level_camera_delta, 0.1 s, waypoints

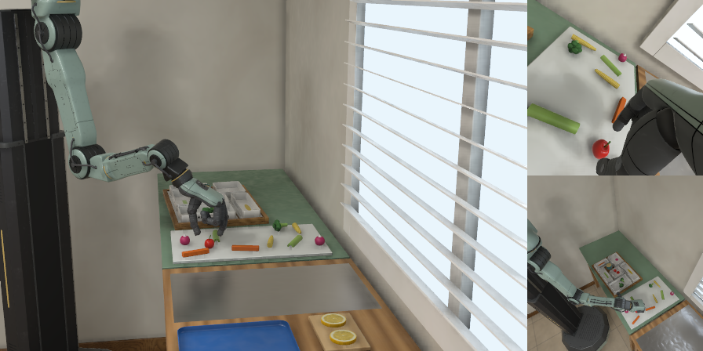R -161 677 1995, 0 100 1, 100 0 -9, 29, tips 20 23 148, 20 90 150, 8 53 89, -13 49 80. Base. Camera 743, 0 25 97, 100 0 0

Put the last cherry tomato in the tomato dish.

R500508500500500500499t500501500i500500500m499500499r500500499 B500500500
